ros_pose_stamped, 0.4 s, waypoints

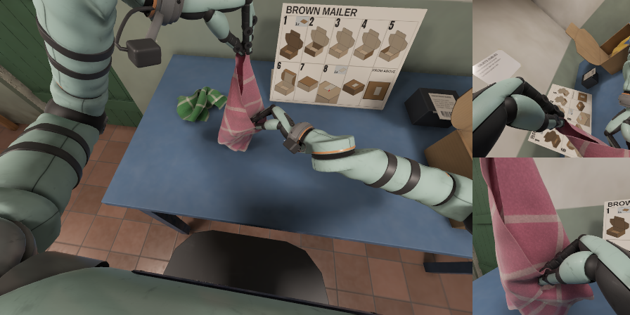R 435 26 174, 4 84 -55, 97 10 24, 0, tips 12 34 106, 17 43 106, 2 42 107. L 413 44 385, 28 -32 -91, -48 77 -42, 0, tips 12 -34 105, 18 -40 105, 3 -40 107. Base. Head 9 54. Camera 122 11 563, 48 9 -87, 15 -99 -2
right_pose: {position: {x: 0.4346, y: 0.0258, z: 0.1739}, orientation: {x: -0.544, y: -0.690, z: -0.389, w: 0.276}}
right_gripper: {position: 0.0000}
right_thumb: {thumb_x: 0.0120, thumb_y: 0.0336, thumb_z: 0.1060}
right_index: {index_x: 0.0172, index_y: 0.0433, index_z: 0.1058}
right_middle: {middle_x: 0.0022, middle_y: 0.0420, middle_z: 0.1073}
left_pose: {position: {x: 0.4135, y: 0.0438, z: 0.3852}, orientation: {x: -0.274, y: 0.937, z: -0.197, w: 0.093}}
left_gripper: {position: 0.0000}
left_thumb: {thumb_x: 0.0123, thumb_y: -0.0341, thumb_z: 0.1054}
left_index: {index_x: 0.0185, index_y: -0.0403, index_z: 0.1049}
left_middle: {middle_x: 0.0034, middle_y: -0.0404, middle_z: 0.1067}
base: {forward: 0.0000, left: 0.0000, turn_left: 0.000}
head: {pan: 0.149, tilt: 0.948}

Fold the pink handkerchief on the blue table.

right_pose: {position: {x: 0.4494, y: 0.0280, z: 0.1839}, orientation: {x: -0.495, y: -0.760, z: -0.351, w: 0.231}}
right_thumb: {thumb_x: 0.0139, thumb_y: 0.0518, thumb_z: 0.1003}
right_index: {index_x: 0.0165, index_y: 0.0329, index_z: 0.1021}
right_middle: {middle_x: 0.0036, middle_y: 0.0351, middle_z: 0.1038}
left_pose: {position: {x: 0.4030, y: 0.0462, z: 0.3812}, orientation: {x: -0.245, y: 0.949, z: -0.176, w: 0.092}}
left_thumb: {thumb_x: 0.0139, thumb_y: -0.0488, thumb_z: 0.1004}
left_index: {index_x: 0.0168, index_y: -0.0324, index_z: 0.1023}
left_middle: {middle_x: 0.0039, middle_y: -0.0346, middle_z: 0.1037}
base: {forward: 0.0000, left: 0.0003, turn_left: 0.000}
